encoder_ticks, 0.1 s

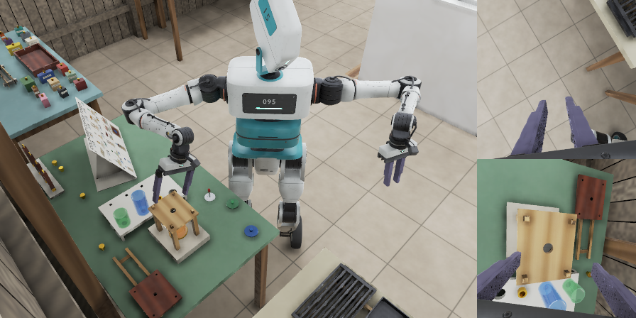R joints 68 71 -63 128 65 -101 8, 423 -363 980, 29 -26 -92, 63 -68 38, 122. L joints 102 100 -89 123 87 -94 47, 333 471 1008, 16 8 -98, 42 -91 0, 32. Torso joints 386. Base. Camera 1319 -7 2112, -70 -7 -72, -7 100 -3
2820,2855,1328,3502,2787,902,2139,122,3203,3190,1031,3450,3041,974,2585,32,386,0,0,2048

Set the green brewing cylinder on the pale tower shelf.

2809,2939,1373,3413,2874,946,2164,118,3203,3190,1031,3451,3041,973,2586,32,386,0,0,2048
